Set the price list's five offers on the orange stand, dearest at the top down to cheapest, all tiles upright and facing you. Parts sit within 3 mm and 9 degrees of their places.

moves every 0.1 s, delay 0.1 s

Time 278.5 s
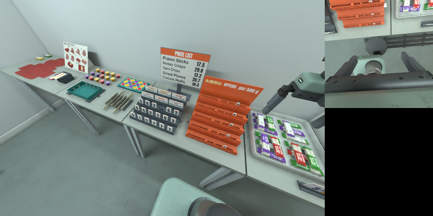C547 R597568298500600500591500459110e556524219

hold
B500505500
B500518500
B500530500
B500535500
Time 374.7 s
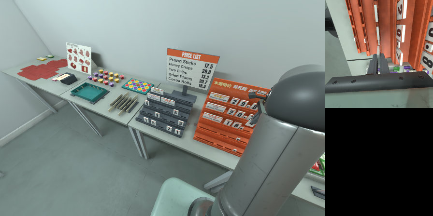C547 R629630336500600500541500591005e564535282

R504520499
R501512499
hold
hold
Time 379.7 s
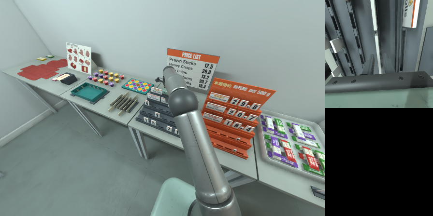C547 R513646400500600500541500591022e520567312

hold
hold
R500500500500499500478
hold
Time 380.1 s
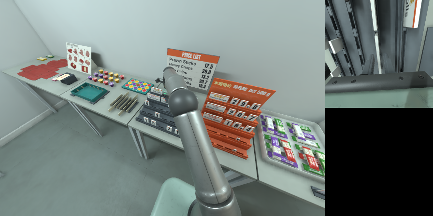C547 R513646400500600500541500591011e520566312

hold
hold
R501498500
R500489500
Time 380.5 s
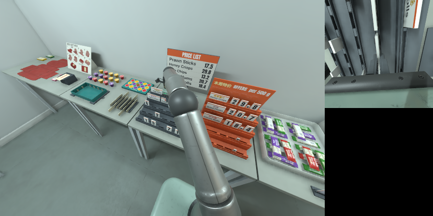C547 R513645400500600500541500591005e520566312

R501479499
R509472492
R519470484
R530476474e508467475
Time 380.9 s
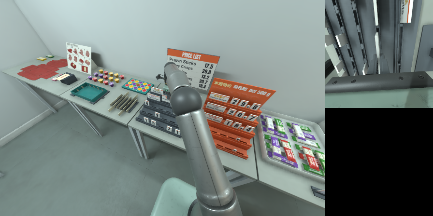C547 R517635396500600500541500591005e523559308

R537486467e510466471
R540494464e514468471
R541499464e515472473
R541502464
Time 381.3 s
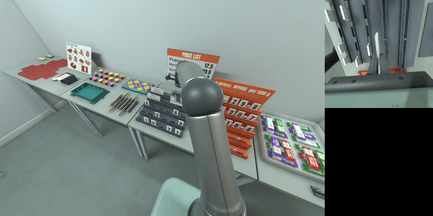C547 R536631379500600500541500591005e528545295

R541504464
R541505464
R541506464
R541506464
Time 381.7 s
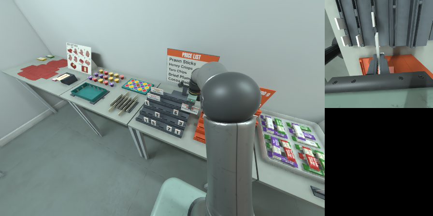C547 R555634363500600500541500591005e536536285

R540508464e513488482
R540510465e512491484
R539512466e513493487
R533514471
